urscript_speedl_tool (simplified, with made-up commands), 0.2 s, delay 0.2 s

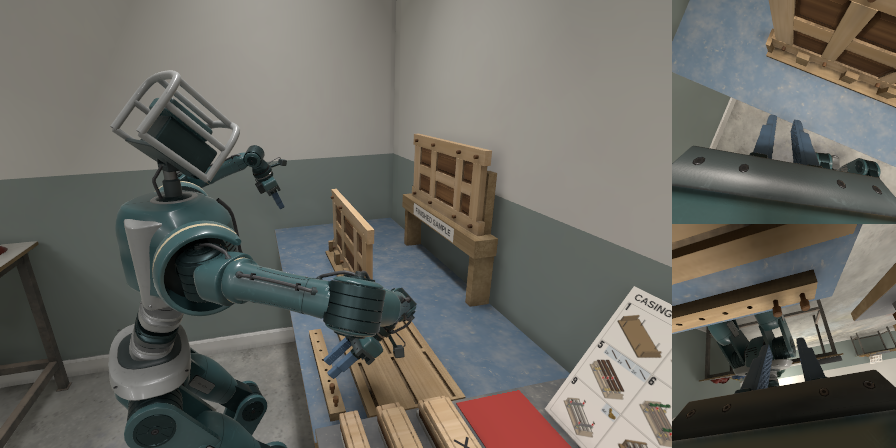R -28 593 717, -75 64 -16, 21 0 -98, 35. L -224 393 1378, 31 91 27, 39 14 -91, 22. Base. Camera 692, -1 33 94, 100 3 0

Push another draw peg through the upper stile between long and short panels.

right: speedl(in_tool([0.002, -0.001, 0.002, 0.00, -0.02, 0.00]), a=5)
right: rq_move(173)
left: speedl(in_tool([0.000, 0.000, 0.000, 0.00, 0.00, 0.00]), a=5)
left: rq_move(205)
set_base([0.000, 0.000, 0.00])
